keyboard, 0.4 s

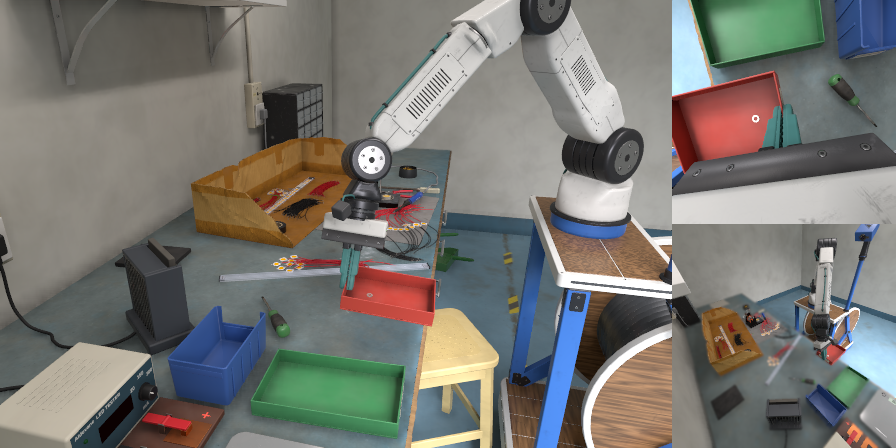R 18 424 769, -15 94 -29, -98 -10 20, 1. Camera 538, 0 37 93, 100 0 0

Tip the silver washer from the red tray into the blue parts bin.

> a63 r64 s23 i9 q5 j11 x1
